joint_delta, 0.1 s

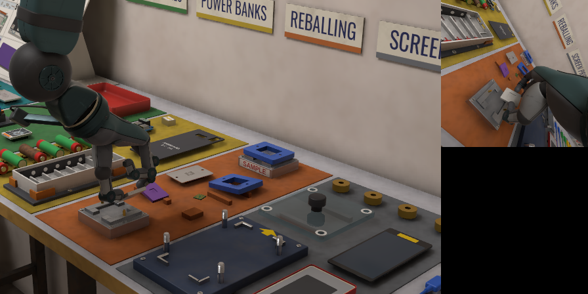R joints -35 67 127 -55 -19, 387 234 41, 19 -11 -98, 64 77 4, 16, tips 17 24 107, 17 67 108, 6 44 67. Torso joints 865. Base. Camera 521 -715 480, -1 94 -35, 100 2 2

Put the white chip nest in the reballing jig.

R487523519452498497t500502499i500497500m500500500 B500500500
